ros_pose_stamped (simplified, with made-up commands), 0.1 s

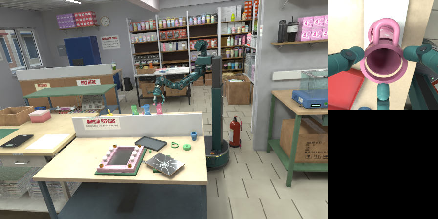R 401 544 155, 0 0 -100, -21 -98 0, 59, tips 0 -37 152, 33 19 152, -33 19 152. Base. Camera -466 2384 827, 38 -86 -35, -92 -37 -9
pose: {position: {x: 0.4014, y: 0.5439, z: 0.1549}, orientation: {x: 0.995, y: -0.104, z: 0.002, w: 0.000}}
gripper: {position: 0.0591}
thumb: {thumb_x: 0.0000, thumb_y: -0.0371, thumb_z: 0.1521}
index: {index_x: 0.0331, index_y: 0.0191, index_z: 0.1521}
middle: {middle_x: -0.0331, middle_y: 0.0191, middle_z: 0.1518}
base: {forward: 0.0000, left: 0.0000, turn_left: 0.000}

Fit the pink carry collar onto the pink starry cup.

pose: {position: {x: 0.4015, y: 0.5439, z: 0.1458}, orientation: {x: 0.995, y: -0.104, z: 0.002, w: 0.005}}
gripper: {position: 0.0445}
thumb: {thumb_x: 0.0000, thumb_y: -0.0271, thumb_z: 0.1494}
index: {index_x: 0.0204, index_y: 0.0119, index_z: 0.1484}
middle: {middle_x: -0.0216, middle_y: 0.0091, middle_z: 0.1478}
